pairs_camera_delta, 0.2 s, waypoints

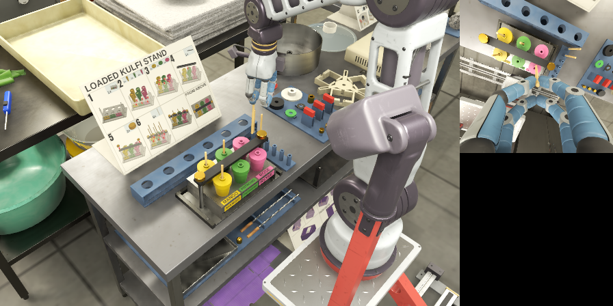R 80 -139 1116, 0 71 71, 38 -65 66, 0, tips 18 -6 146, 18 10 147, -18 5 146, -18 -6 146. Camera 992, 0 -71 -70

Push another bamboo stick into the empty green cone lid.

position x=-23 y=+36 z=-27 rotation rx=-0.4 ry=-0.1 rz=+0.2 grip=-1 thumb thumb_x=+0 thumb_y=+11 thumb_z=-5 index index_x=+0 index_y=-17 index_z=-8 middle middle_x=+0 middle_y=-14 middle_z=-7 ring ring_x=+0 ring_y=+14 ring_z=-7
